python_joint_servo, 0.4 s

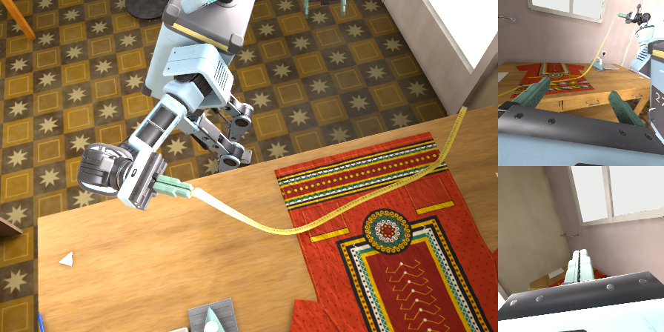R joints -46 67 139 83 -69 66 -21, 225 -727 572, 99 -11 10, -11 -99 0, 2. L joints 62 54 -25 128 121 -45 136, 417 110 289, 13 -99 -7, -99 -12 -12, 110. Torso joints 419. Camera 463 -1029 1319, -15 45 -88, 98 21 -6
right.servo_j([-0.794, 1.166, 2.425, 1.453, -1.205, 1.155, -0.366])
right.gripper.move(0.002)
left.servo_j([1.091, 0.940, -0.431, 2.232, 2.110, -0.777, 2.374])
left.gripper.move(0.110)
torso.move(0.419)

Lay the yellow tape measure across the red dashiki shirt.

right.servo_j([-0.745, 1.048, 2.360, 1.419, -1.135, 1.307, -0.488])
right.gripper.move(0.000)
